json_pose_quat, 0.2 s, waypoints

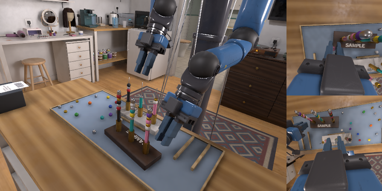R 453 -1 216, 47 3 -88, 5 -100 -1, 22. L 557 176 89, 49 -11 -87, -23 -97 0, 14. Base. Camera 892 353 404, -71 -55 -45, -64 77 7
{"right": {"position": [0.453, -0.001, 0.216], "rotation": [0.009, -0.970, -0.024, -0.242], "gripper": 0.022}, "left": {"position": [0.557, 0.176, 0.089], "rotation": [0.028, 0.959, -0.111, 0.258], "gripper": 0.014}, "base": [0.000, 0.000, 0.000]}

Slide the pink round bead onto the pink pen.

{"right": {"position": [0.452, -0.015, 0.216], "rotation": [0.009, -0.965, -0.033, -0.261], "gripper": 0.021}, "left": {"position": [0.533, 0.142, 0.119], "rotation": [0.027, 0.962, -0.091, 0.258], "gripper": 0.012}}
